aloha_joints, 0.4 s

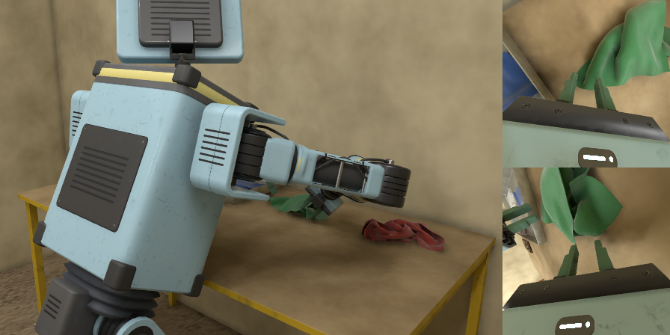R joints 98 39 -90 91 104 -41 -147, 558 -77 839, 13 69 -72, 14 -73 -67, 31. L joints 108 33 -95 84 79 -55 -169, 630 129 854, 31 -29 -90, -68 -73 0, 32. Torso joints 409. Base. Camera -651 -887 1366, 73 64 -26, 66 -75 1
[1.890, 0.579, -1.650, 1.472, 1.384, -0.967, -2.956, 0.30, 1.719, 0.687, -1.572, 1.580, 1.816, -0.721, -2.574, 0.28, 0.409, 0.000, 0.000, 0.000]

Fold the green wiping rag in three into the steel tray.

[1.883, 0.577, -1.651, 1.468, 1.380, -0.962, -2.956, 0.30, 1.692, 0.679, -1.552, 1.557, 1.851, -0.721, -2.616, 0.28, 0.409, 0.000, 0.000, 0.000]
